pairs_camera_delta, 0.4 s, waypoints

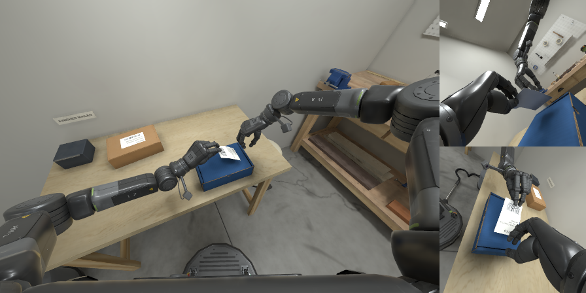R 121 -8 640, 0 67 74, -100 2 -1, 14, tips 15 32 125, 24 61 125, 6 61 125, -9 40 66, -21 39 60. L -10 15 599, 69 -20 70, -41 68 60, 0, tips 15 -41 124, 23 -52 125, 5 -52 125, -9 -40 59, -21 -39 53. Base. Head -1 48. Camera 1479, 0 -67 -74

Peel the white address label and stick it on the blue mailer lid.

R: position x=-1 y=+0 z=-1 rotation rx=+0.0 ry=+0.0 rz=+0.0 grip=-1 thumb thumb_x=+0 thumb_y=+1 thumb_z=-1 index index_x=+0 index_y=+0 index_z=+0 middle middle_x=+0 middle_y=+0 middle_z=+0 ring ring_x=+0 ring_y=+0 ring_z=+0 little little_x=+0 little_y=+0 little_z=+0 | L: position x=-1 y=+0 z=-1 rotation rx=+0.1 ry=+0.0 rz=-0.1 thumb thumb_x=+1 thumb_y=-12 thumb_z=-4 index index_x=-1 index_y=+6 index_z=-2 middle middle_x=+0 middle_y=+5 middle_z=-3 ring ring_x=-1 ring_y=-1 ring_z=-2 little little_x=+0 little_y=-1 little_z=-1 | base forward=+0 left=+0 turn_left=+0.0
